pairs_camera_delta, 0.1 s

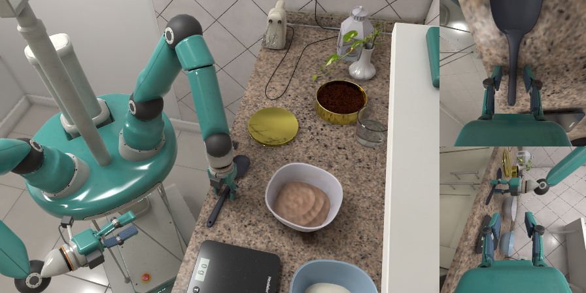R -220 192 923, 78 -39 49, 8 -72 -69, 48. L 16 137 1139, 9 62 78, 90 28 -33, 42. Camera 989, -9 -62 -78

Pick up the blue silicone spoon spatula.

R: position x=+1 y=+1 z=+0 | L: position x=+0 y=+2 z=+2 rotation rx=+0.1 ry=+0.1 rz=+0.3 grip=-1
